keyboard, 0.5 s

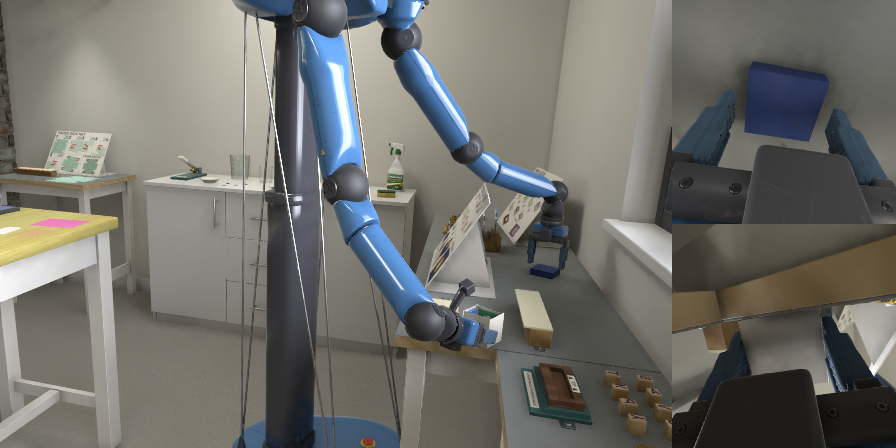R 326 470 1058, 65 37 67, -72 0 70, 66. L 683 457 1574, 0 100 0, -75 0 66, 86. Base. Camera 1318, 1 22 98, 100 -4 0

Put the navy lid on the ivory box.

R> x4 L> f17
